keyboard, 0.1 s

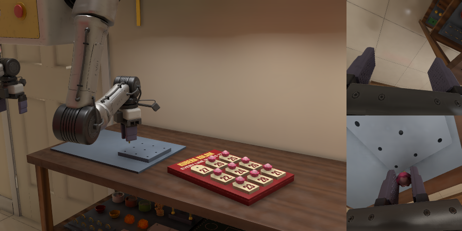R -157 416 1300, 0 100 1, 54 0 -84, 23. L -660 380 1559, 0 100 0, 94 0 -33, 94. Camera 499, 0 26 97, 100 1 0

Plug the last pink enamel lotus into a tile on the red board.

R> d19 r2 s14 e1 x10
